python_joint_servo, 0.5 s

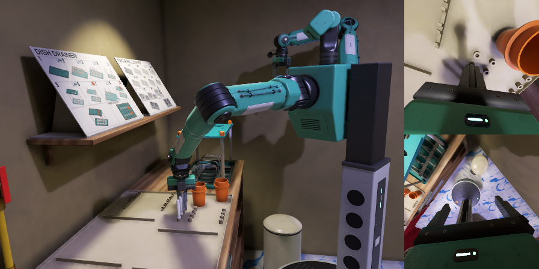R joints 162 37 -132 120 -39 79 -123, 399 -178 525, 0 0 -100, 0 -100 0, 110. L joints 65 92 -103 107 78 -53 -19, 360 578 41, 0 0 -100, -61 -79 0, 12. Torso joints 701. Base. Camera -530 1232 546, 74 -64 -19, -66 -75 -4
right.servo_j([2.828, 0.646, -2.296, 2.101, -0.674, 1.377, -2.153])
right.gripper.move(0.110)
left.servo_j([1.141, 1.610, -1.806, 1.863, 1.362, -0.933, -0.335])
left.gripper.move(0.012)
torso.move(0.701)
base.move(0.000, 0.000, 0.000)

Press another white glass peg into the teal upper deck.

right.servo_j([2.827, 0.646, -2.296, 2.099, -0.674, 1.379, -2.155])
left.servo_j([1.285, 1.673, -1.722, 2.001, 1.403, -1.165, -0.296])
left.gripper.move(0.007)
